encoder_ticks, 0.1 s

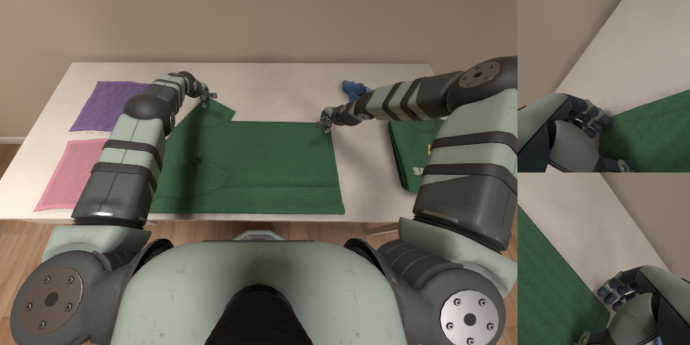R joints 113 27 20 90 13 13 -28, 594 -267 821, 0 0 -100, 100 0 0, 48, tips 13 9 105, 18 70 105, 3 70 105, -11 70 102. L joints 91 0 -14 35 -11 -19 11, 725 228 818, -1 1 -100, -100 0 1, 48, tips 13 -9 105, 18 -69 106, 3 -70 105, -10 -70 102. Torso joints 723. Base. Head 0 66. Camera 116 -1 1433, 40 0 -91, 0 -100 0
3331,2359,2274,3072,2199,2192,1730,48,13,9,105,18,70,105,3,70,105,-11,70,102,3087,2047,1893,2445,1921,1835,2178,48,13,-9,105,18,-69,106,3,-70,105,-10,-70,102,723,0,0,2048,2047,2798

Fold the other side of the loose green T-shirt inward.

3315,2357,2274,3061,2190,2196,1728,48,13,8,104,18,70,105,4,70,105,-12,69,103,3058,2053,1898,2400,1924,1819,2178,48,13,-8,105,18,-69,106,3,-70,106,-10,-70,102,723,0,0,2048,2047,2798
